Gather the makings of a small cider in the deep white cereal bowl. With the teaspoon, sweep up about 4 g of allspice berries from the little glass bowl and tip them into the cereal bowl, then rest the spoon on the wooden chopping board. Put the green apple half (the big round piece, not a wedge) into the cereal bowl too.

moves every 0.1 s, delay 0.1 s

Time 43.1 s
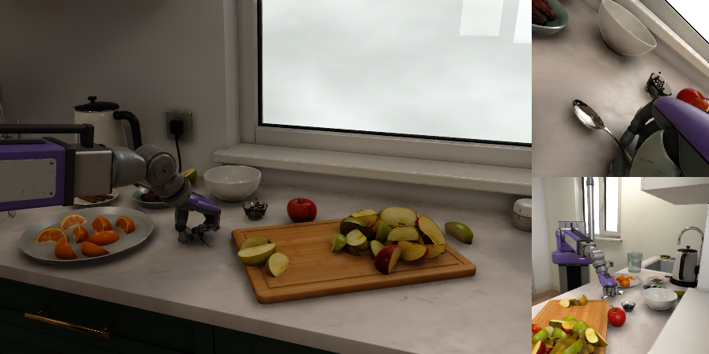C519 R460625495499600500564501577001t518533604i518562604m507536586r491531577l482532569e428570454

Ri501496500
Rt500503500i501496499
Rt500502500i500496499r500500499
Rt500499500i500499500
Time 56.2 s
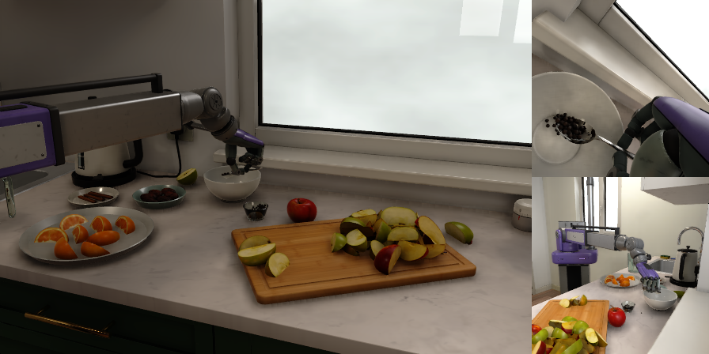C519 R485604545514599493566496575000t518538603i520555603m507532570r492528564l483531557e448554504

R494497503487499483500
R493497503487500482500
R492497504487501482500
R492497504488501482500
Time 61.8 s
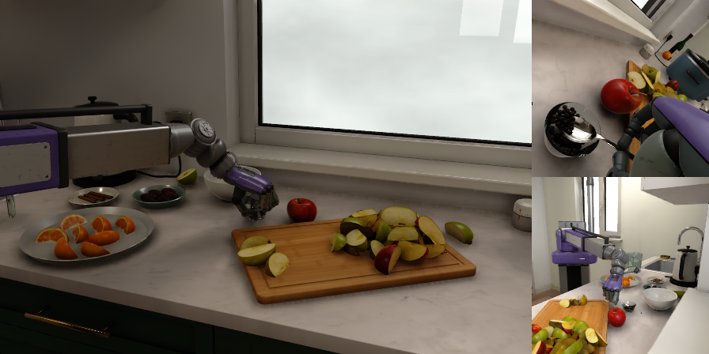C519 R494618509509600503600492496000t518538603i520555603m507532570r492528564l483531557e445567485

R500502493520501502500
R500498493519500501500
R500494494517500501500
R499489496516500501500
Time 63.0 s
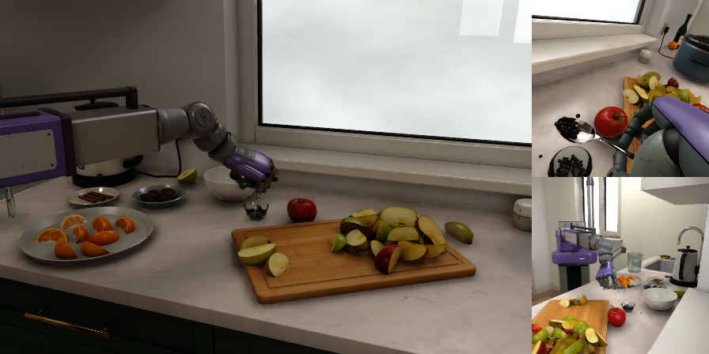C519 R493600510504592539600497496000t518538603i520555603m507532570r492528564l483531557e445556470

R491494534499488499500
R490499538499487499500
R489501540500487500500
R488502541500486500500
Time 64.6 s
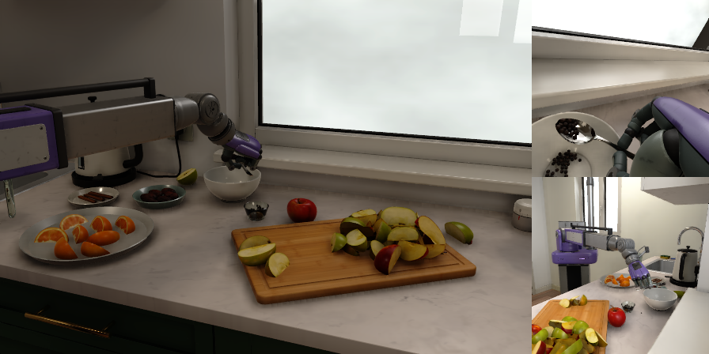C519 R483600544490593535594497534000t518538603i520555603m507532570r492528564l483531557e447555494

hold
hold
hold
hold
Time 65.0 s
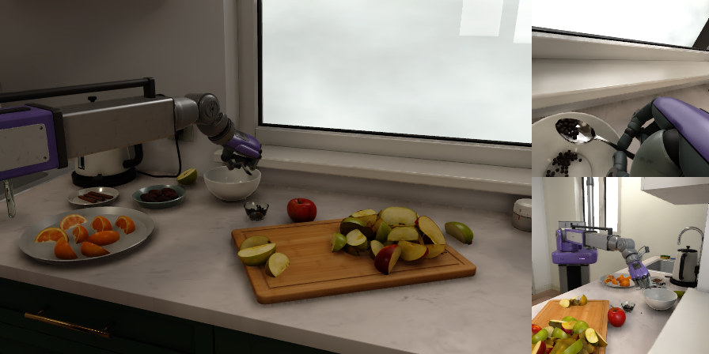C519 R483600544490593536594497534000t518538603i520555603m507532570r492528564l483531557e447555494

hold
hold
hold
R501499499498497498500
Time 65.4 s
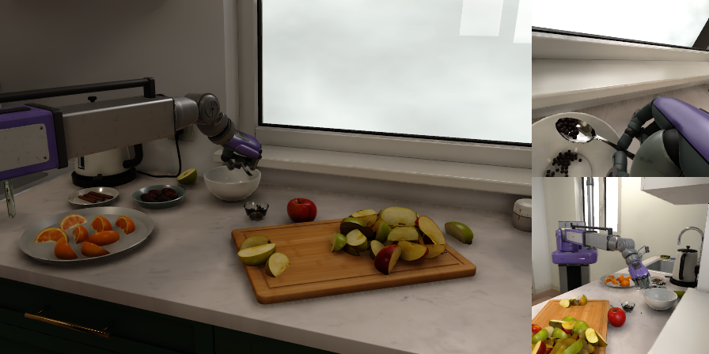C519 R483600544490593536594497534000t518538603i520555603m507532570r492528564l483531557e447555494

R502500500496494496500
R504501501493490494500
R505502502491487492500
R506502503489485491500
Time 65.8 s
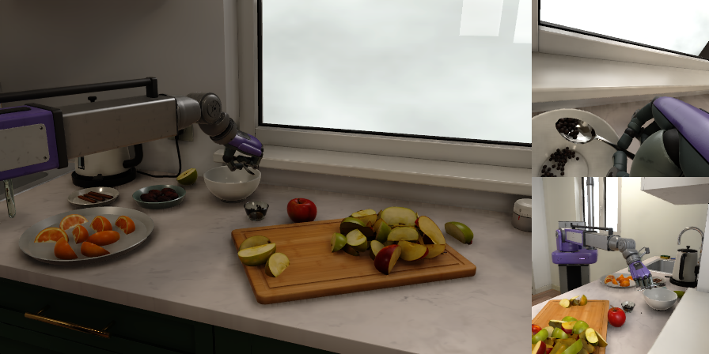C519 R484601545493595529590494543000t518538603i520555603m507532570r492528564l483531557e448555495

R505503504489484490500
R504502505489484490500
R504502506489484490500
R503502507489485490500
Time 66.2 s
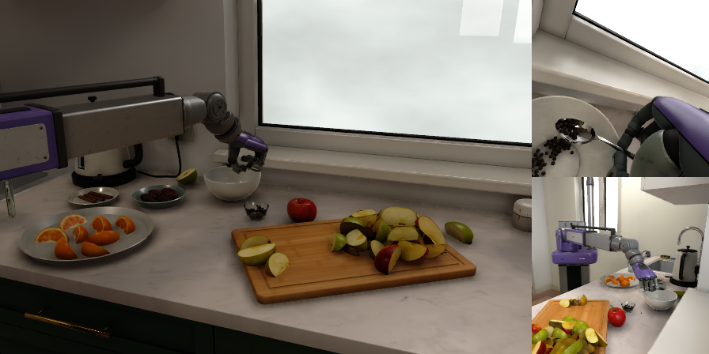C519 R486602546501599514578491562000t518538603i520555603m507532570r492528564l483531557e450555499

R502502507489487489500
R499501505488490488500
R497499504487494486500
R495497504487497484500
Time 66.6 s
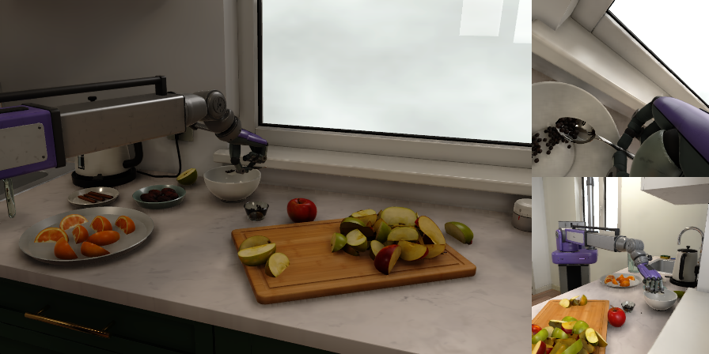C519 R488603548515599499566491575000t518538603i520555603m507532570r492528564l483531557e450555504

R494497504488500482500
R493497503488500482500
R492497503487501482500
R492497504487500482500
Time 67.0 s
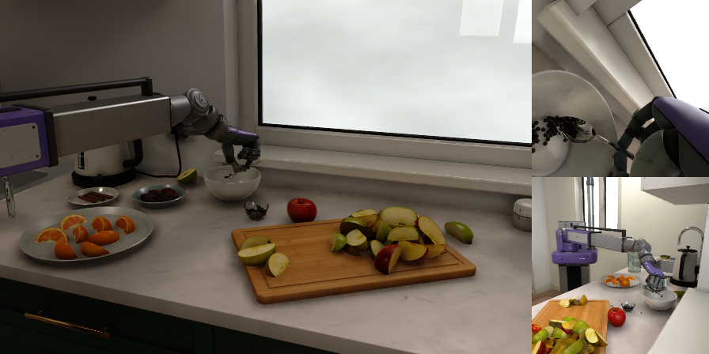C519 R486603550537592484562488577000t518538603i520555603m507532570r492528564l483531557e441557511

R492497505487501482500
R492496504487500482500
R491495504487501482500
R491496504488500482500
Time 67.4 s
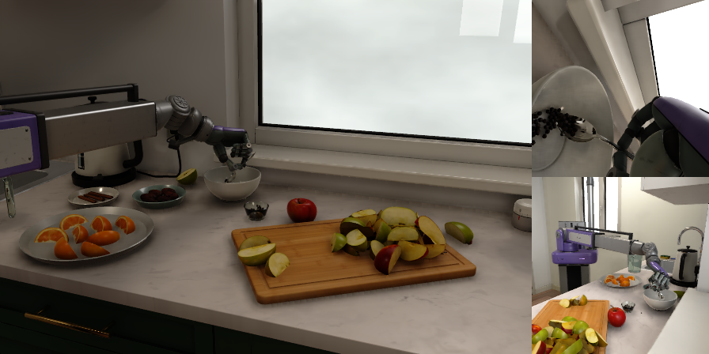C519 R484601551557577470560487579000t518538603i520555603m507532570r492528564l483531557e431561519

R491497505488500483500
R493498504490500486500
R495498503493501490500
R497499500496501494500
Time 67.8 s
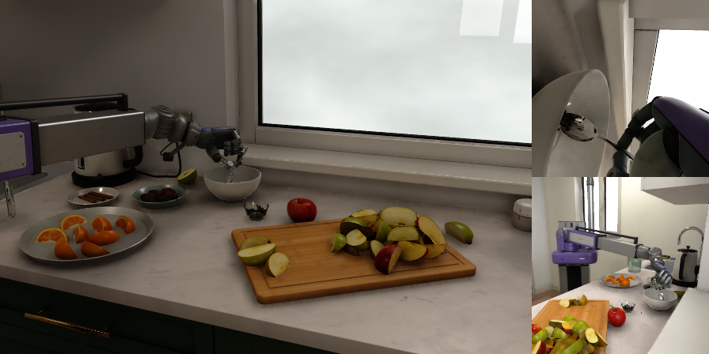C519 R482600553571558460557486581000t518538603i520555603m507532570r492528564l483531557e422568525

hold
hold
R500498499
hold
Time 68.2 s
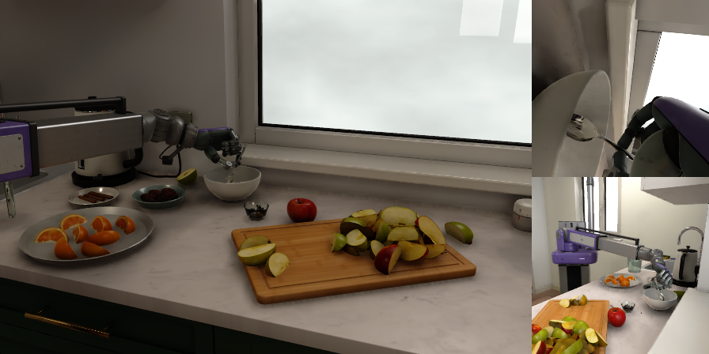C519 R481600553572555458557486581000t518538603i520555603m507532570r492528564l483531557e420570527

hold
hold
hold
hold
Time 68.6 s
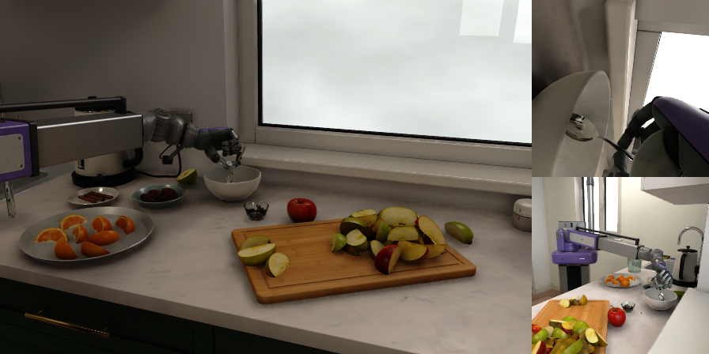C519 R481600553572555458557486581000t518538603i520555603m507532570r492528564l483531557e420570527

R502496497502499503500
R506492495505499506500
R511485491508500511500
R514482489510500515500
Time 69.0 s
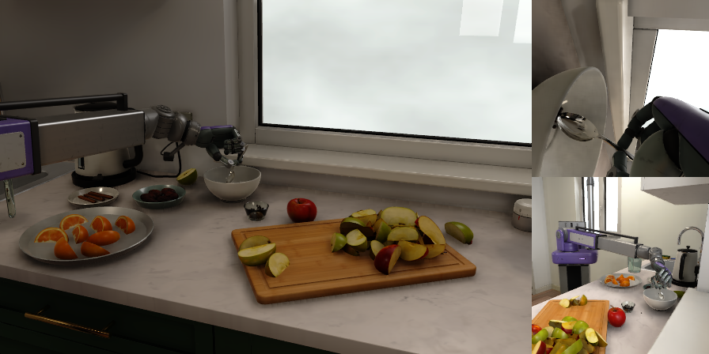C519 R483598552570560461557486581000t518538603i520555603m507532570r492528564l483531557e422567525

R517479484512499517500
R517482480512498517500
R519486471512498517500
R519492462511497517500
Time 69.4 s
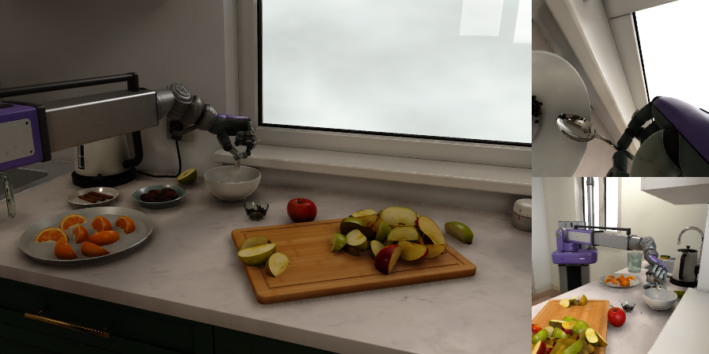C519 R489592547555578471559487580000t518538603i520555603m507532570r492528564l483531557e432555517

R520499452510496517500
R521505445509495517500
R521511443508495516500
R521515442508495516500
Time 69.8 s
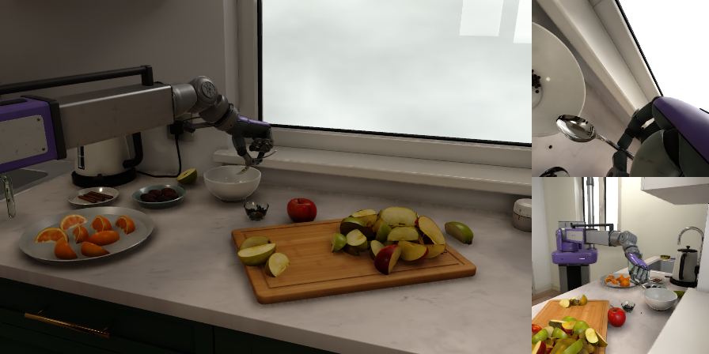C519 R497594527535593486557491582000t518538603i520555603m507532570r492528564l483531557e450549490

R520519443508495516500
R520521443509494516500
R520523445508494515500
R519525447508495514500
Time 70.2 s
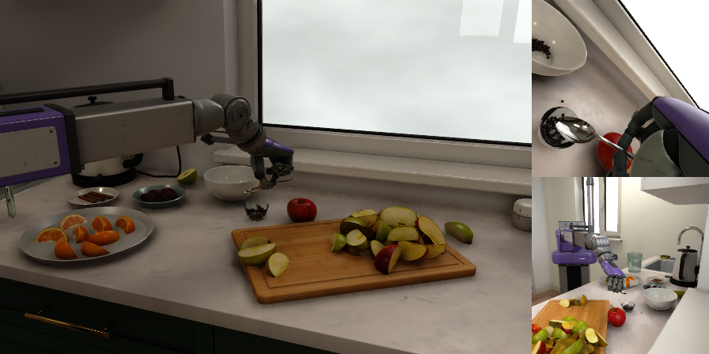C519 R504601509518598496553493585000t518538603i520555603m507532570r492528564l483531557e461552472

R518526452507496513500
R515526458506496512500
R511524469504497509500
R507521478503498506500
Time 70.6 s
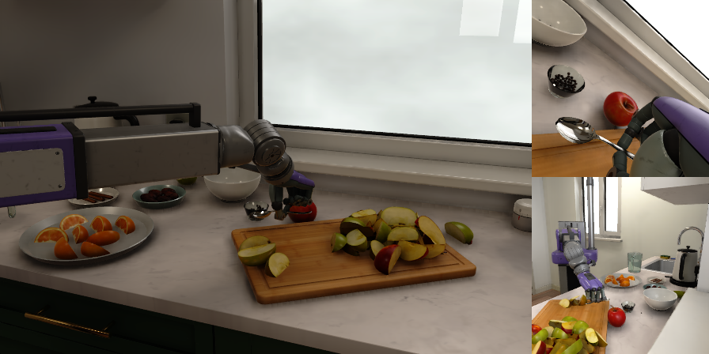C519 R510612492502600505549494587000t518538603i520555603m507532570r492528564l483531557e475560452

R503517488
R501513495
R500510498
R499506499
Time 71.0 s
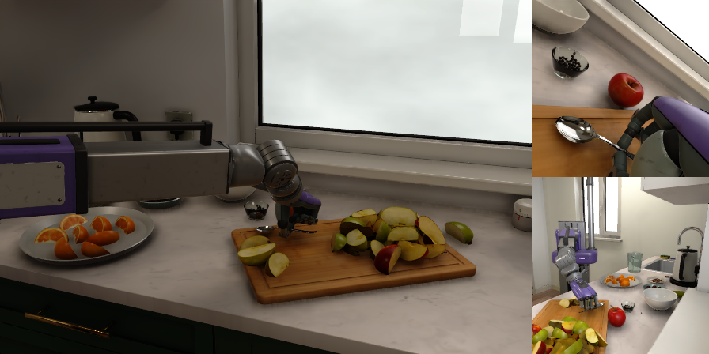C519 R511619488498600507548495588000t518538603i520555603m507532570r492528564l483531557e480567446

R499502499
hold
hold
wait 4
R499498499
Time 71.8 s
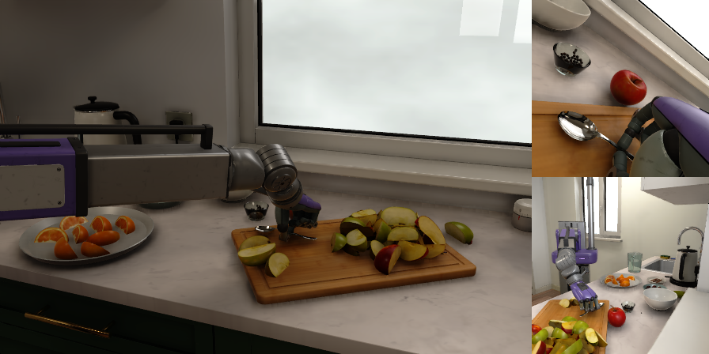C519 R511620488498600507548495588000t518538603i520555603m507532570r492528564l483531557e480568446

hold
hold
hold
Rt501502499i500498499r500500499
Rt501500500i500500499r500500499l500500499
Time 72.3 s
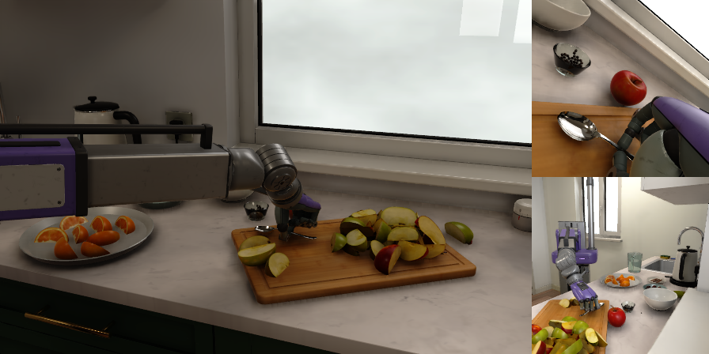C519 R511620488498600507548495588000t518538603i520555603m507532570r492528564l483531557e480568446

Rt500499500i500501500r499500500l499500500
Rr499500500l500500501
Rt499499500i500501500r500500501l501500501
Rt500498500r501500500l501500500
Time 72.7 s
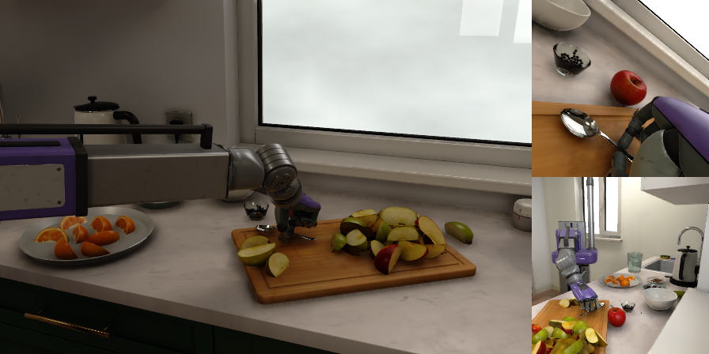C519 R511620488498600507548495588000t518537604i520557603m507532570r492528564l482531557e480568446

Rt500494499i500505501m500500501r500500501l501500501
Rt500493500i499507502m500501508r500501506l500501504
Rt500496500m500501511l500500508
Ri499503501m500502511l500499507
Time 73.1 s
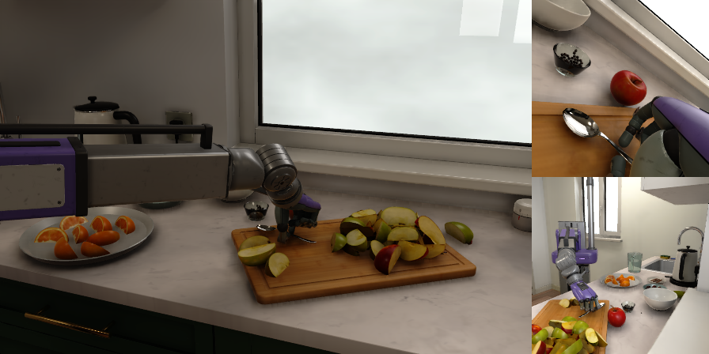C519 R511620488498600507548495588000t518532603i520562604m507532572r492528567l482531558e480568446

Ri499501500m499503508r499502507l500501508
Rm499503506r499502506
hold
Rm500501502r500501502l500501502
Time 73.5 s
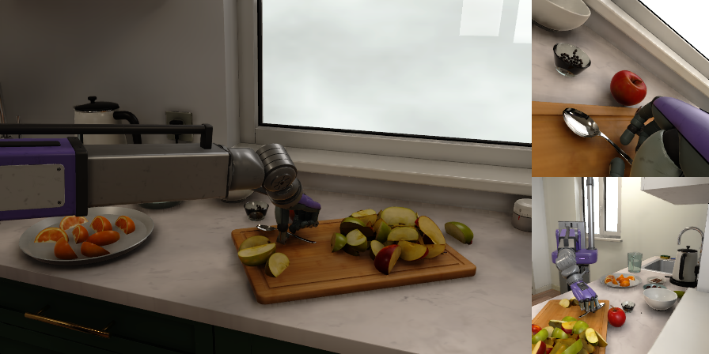C519 R511620488498600507548495588005t518530604i518565605m506535585r492531576l482531568e480568446

Rl500501502
R499498498t499498500i499502500r500500501
R499494498t499497500i499504500
R499487499
R499478499
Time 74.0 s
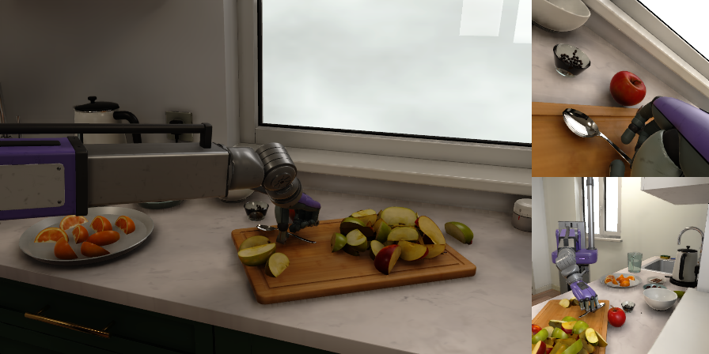C519 R511618488498600507548495588009t517528603i517568605m506536587r491532578l481533570e480567446

R498472501t500498500i500501500
R492473507500497499500t500495501i500504500
R483477517500495497500t499493502i499508500
R472484529500491495500t499491503i499510501
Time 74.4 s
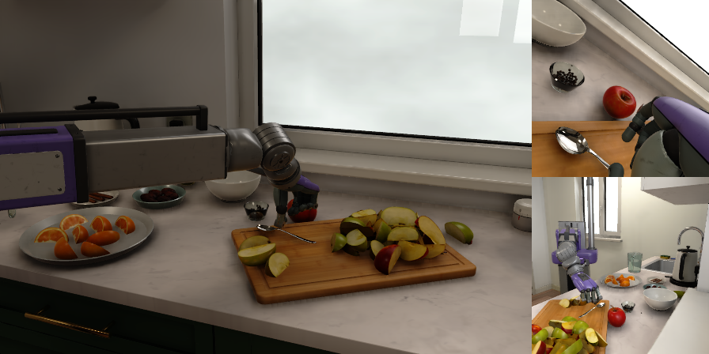C519 R509610490499600507546494589015t517524604i517571605m506536587r491532578l481533570e479560447

R464489538500489494500t498489506i498510506
R460493542500487493500t498489510i498510511
R457495544500487492500t499490512i499510513
R457495545500487492500t500491510i500510509
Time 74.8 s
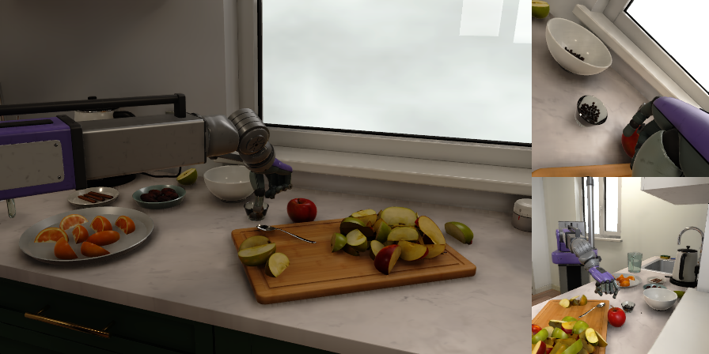C519 R496606504506600507532492594035t515511613i515585614m506536587r491532578l481533570e469557457

R456495545500487492500t500490506i500510504
R457495544500487492500t501490503i501508500
R457495544500486492500
R457495545500486493500
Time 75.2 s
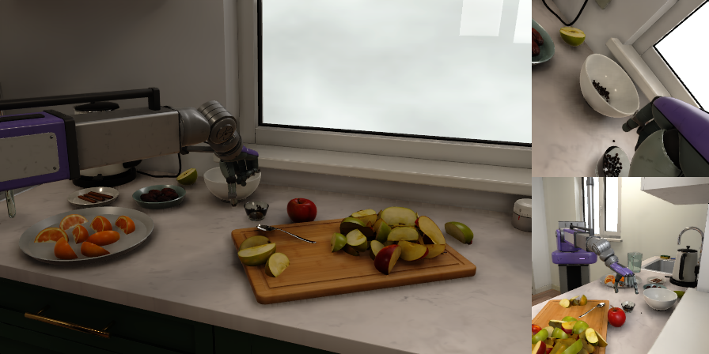C519 R480604521516598508515490598053t516499622i515597620m506536587r491532578l481533570e455556470

R457495546500486493500t499499500
R457495545501487492500
R458495544501487492500
R458495544500487492500
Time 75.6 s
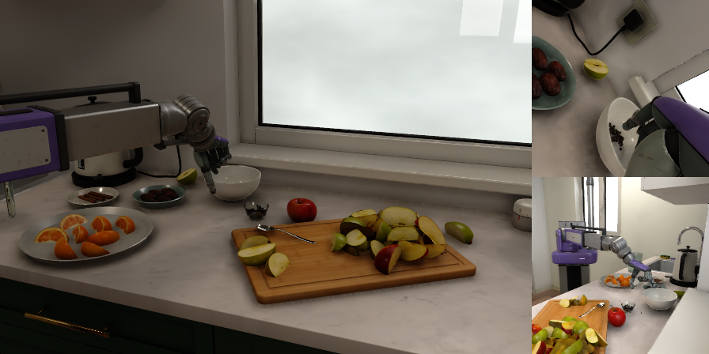C519 R464603539525596511496489599056t515497622i516598620m506536587r491532578l481533570e442556484

R458495545500486493500
R457495545500486493500
R458495544500487493500
R458495543500487492500
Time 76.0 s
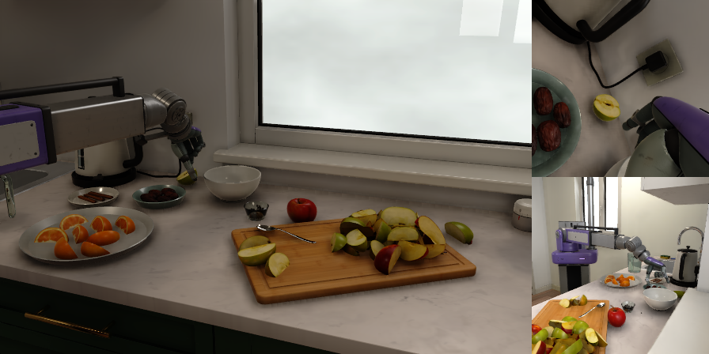C519 R446601559533593516475492597056t515497622i516598620m506536587r491532578l481533570e427555502

R461495540501488493500
R468495533501489494500
R476496524501492496500
R487498513
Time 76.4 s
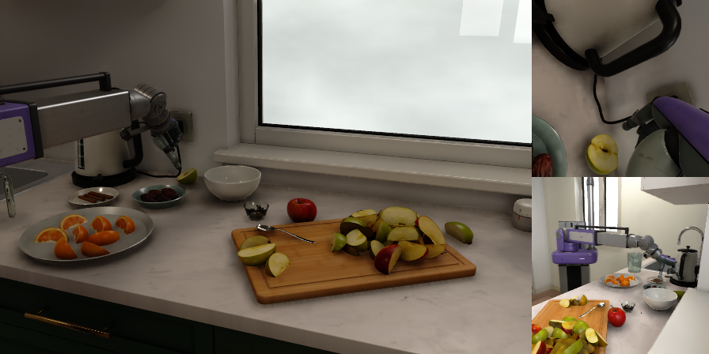C519 R434600571537590521462494592056t515497622i516598620m506536587r491532578l481533570e419554512

hold
R499499500500500500500
hold
hold
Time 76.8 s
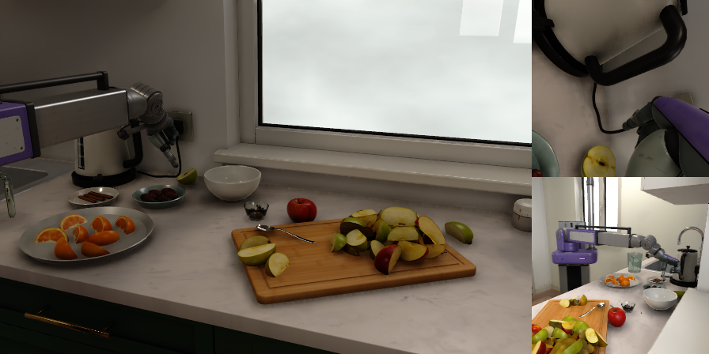C519 R432600574538590522460494592056t515497622i516598620m506536587r491532578l481533570e417554515

hold
hold
hold
R501499498
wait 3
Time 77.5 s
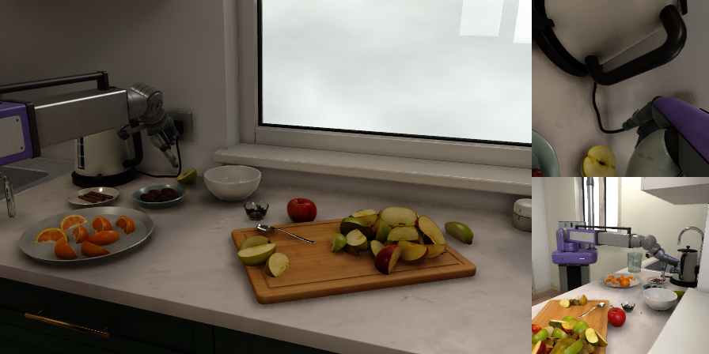C519 R432600573538590522460494592056t515497622i516598620m506536587r491532578l481533570e417554515

hold
Rt500499500i501501500m500502504
Rt500497500i503503499m499513520
Rt500495500i506504499m499532533
Rt500495500i506504499m500552529
Rt500496500m501547516
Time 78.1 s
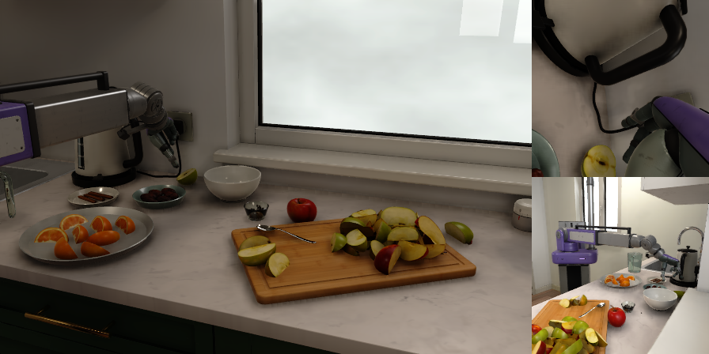C519 R432600573538590522460494592072t515493622i521601620m505558615r491532578l481533570e417554515

Ri502502500m501533503
Rm501519500
Rm500510499
R500499499t500502500i500498501m500498500
